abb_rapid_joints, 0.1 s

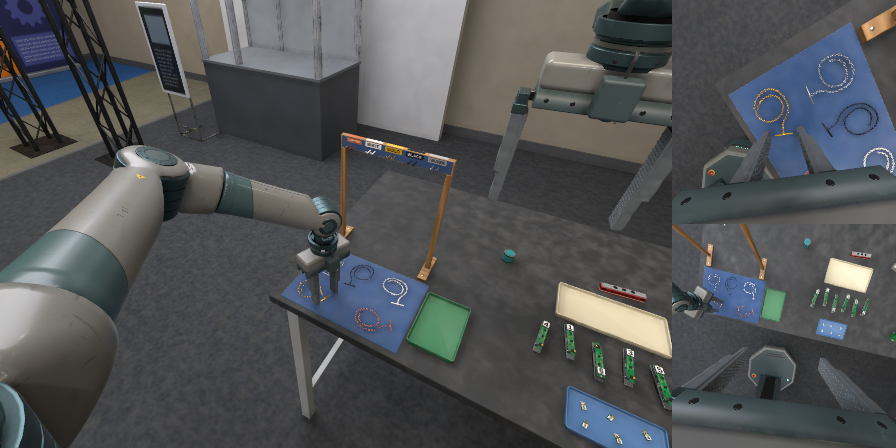R joints 113 21 -86 93 -68 101 -105, 569 -56 481, 0 0 -100, 0 -100 0, 128. L joints 82 41 -114 83 87 -61 108, 647 323 21, 0 1 -100, 90 -43 0, 49. Torso joints 793. Camera 134 39 727, 70 34 -63, 44 -90 0
T_ROB_R: MoveAbsJ [113.0,21.5,-86.1,93.3,-67.7,100.6,-105.3], vmax, fine, tool0;
T_ROB_R: g_MoveTo 128.0;
T_ROB_L: MoveAbsJ [82.5,41.4,-113.7,83.3,86.6,-60.9,108.5], vmax, fine, tool0;
T_ROB_L: g_MoveTo 49.3;
Set_torso [793.3];

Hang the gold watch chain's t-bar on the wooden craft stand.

T_ROB_L: MoveAbsJ [81.8,41.1,-113.6,82.6,86.4,-60.4,108.3], vmax, fine, tool0;
